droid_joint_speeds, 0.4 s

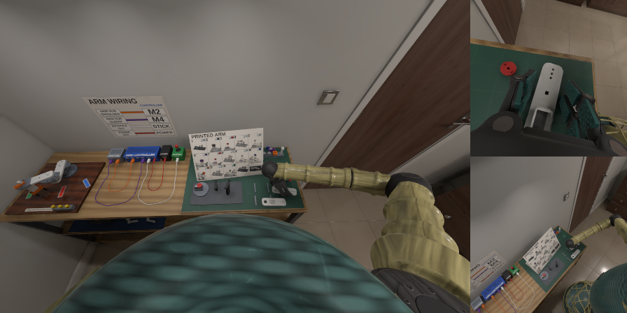R joints 59 45 83 113 50 107 168, 552 -270 38, -3 -57 -82, -100 6 -1, 56. Torso joints 842. Head 4 52. Camera 125 4 883, 61 4 -79, 7 -100 0

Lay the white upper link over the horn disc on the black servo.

[0.00, 0.00, 0.00, -0.01, 0.00, 0.00, -0.01, 0.85, 0.000, 0.00, 0.00]
